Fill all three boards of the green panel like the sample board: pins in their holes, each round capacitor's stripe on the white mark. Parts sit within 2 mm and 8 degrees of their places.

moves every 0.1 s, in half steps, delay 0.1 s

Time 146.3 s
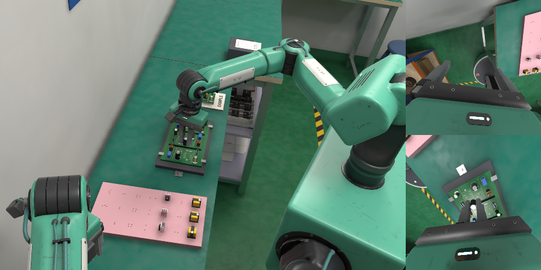C541 R511707487500600499415500552014e592648531 L459671347500600501550500587110e482638259

R503498594502604500500e536496509
R503498592502604500500e530494506
R501498588502600500500
R503500574502584500500
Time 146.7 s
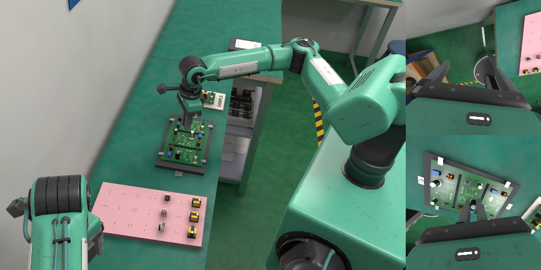C541 R511706507500600501476499597014e600648533 L459671347500600501550500587110e482638259

R503500556502562500500
R503512532500536500500
R502524510500514500500
R502528502
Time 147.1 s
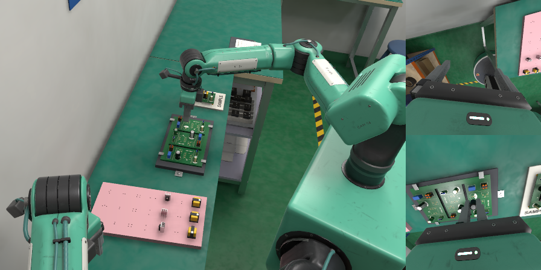C541 R511709517500600501515499599014e603649533 L460671347500600500550500587110e482638259

R502524498
R502514498
hold
R502498500500500502500
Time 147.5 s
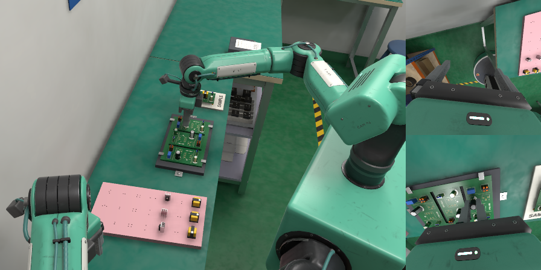C541 R511713517500600501516499599014e603651533 L459671348500600500550500587110e482638259

hold
hold
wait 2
R500498498
hold
